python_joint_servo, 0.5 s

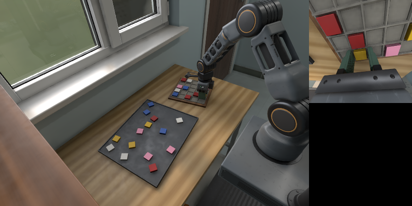R joints 24 38 109 0 32 -39, 456 -174 32, 0 0 -100, 28 -96 0, 37. Torso joints 479. Base. Camera 106 545 689, 54 -51 -67, -75 -66 -9
arm.servo_j([0.413, 0.669, 1.910, -0.004, 0.563, -0.689])
arm.gripper.move(0.037)
torso.move(0.479)
base.move(0.000, 0.000, 0.000)

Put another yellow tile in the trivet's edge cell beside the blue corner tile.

arm.servo_j([0.357, 0.579, 1.924, -0.004, 0.638, -0.634])
base.move(0.000, 0.000, -0.001)
